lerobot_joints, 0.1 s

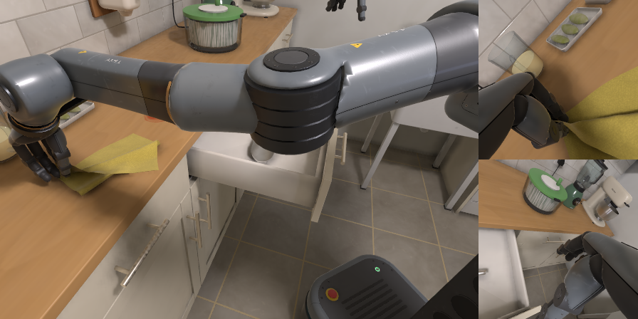R joints 84 45 -54 101 -119 95 -112, 530 18 393, 0 0 -100, 100 0 0, 96, tips 17 -13 122, 29 106 124, 6 107 125, -18 107 121. L joints -3 82 1 58 84 -52 0, 407 803 186, -8 -6 -100, -84 -54 10, 0, tips 16 -33 122, 23 -46 123, 6 -45 123, -13 -47 121. Torso joints 671. Camera -120 679 570, 68 -36 -64, -44 -90 3
{"right_j1.pos": 84.2, "right_j2.pos": 44.8, "right_j3.pos": -53.6, "right_j4.pos": 101.4, "right_j5.pos": -118.8, "right_j6.pos": 95.2, "right_j7.pos": -112.4, "right_grip.pos": 100, "right_thumb_x.pos": 16.8, "right_thumb_y.pos": -12.7, "right_thumb_z.pos": 121.9, "right_index_x.pos": 29.1, "right_index_y.pos": 105.9, "right_index_z.pos": 123.5, "right_middle_x.pos": 5.6, "right_middle_y.pos": 107.0, "right_middle_z.pos": 124.6, "right_ring_x.pos": -18.0, "right_ring_y.pos": 106.8, "right_ring_z.pos": 121.1, "left_j1.pos": -2.8, "left_j2.pos": 81.6, "left_j3.pos": 0.6, "left_j4.pos": 57.5, "left_j5.pos": 84.4, "left_j6.pos": -52.4, "left_j7.pos": -0.3, "left_grip.pos": 0, "left_thumb_x.pos": 16.2, "left_thumb_y.pos": -32.5, "left_thumb_z.pos": 122.5, "left_index_x.pos": 23.3, "left_index_y.pos": -45.5, "left_index_z.pos": 123.1, "left_middle_x.pos": 5.6, "left_middle_y.pos": -44.8, "left_middle_z.pos": 123.1, "left_ring_x.pos": -12.6, "left_ring_y.pos": -47.5, "left_ring_z.pos": 121.0, "t1.pos": 670.5}

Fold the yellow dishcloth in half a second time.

{"right_j1.pos": 84.2, "right_j2.pos": 44.9, "right_j3.pos": -53.6, "right_j4.pos": 101.6, "right_j5.pos": -118.8, "right_j6.pos": 95.2, "right_j7.pos": -112.3, "right_grip.pos": 100, "right_thumb_x.pos": 16.8, "right_thumb_y.pos": -12.7, "right_thumb_z.pos": 121.9, "right_index_x.pos": 29.1, "right_index_y.pos": 105.9, "right_index_z.pos": 123.5, "right_middle_x.pos": 5.6, "right_middle_y.pos": 107.0, "right_middle_z.pos": 124.6, "right_ring_x.pos": -18.0, "right_ring_y.pos": 106.8, "right_ring_z.pos": 121.1, "left_j1.pos": -6.9, "left_j2.pos": 82.9, "left_j3.pos": 3.2, "left_j4.pos": 60.0, "left_j5.pos": 85.5, "left_j6.pos": -52.2, "left_j7.pos": 0.7, "left_grip.pos": 0, "left_thumb_x.pos": 18.1, "left_thumb_y.pos": -40.0, "left_thumb_z.pos": 120.3, "left_index_x.pos": 23.1, "left_index_y.pos": -41.7, "left_index_z.pos": 122.0, "left_middle_x.pos": 5.6, "left_middle_y.pos": -44.3, "left_middle_z.pos": 122.9, "left_ring_x.pos": -12.2, "left_ring_y.pos": -48.2, "left_ring_z.pos": 121.0, "t1.pos": 670.6}
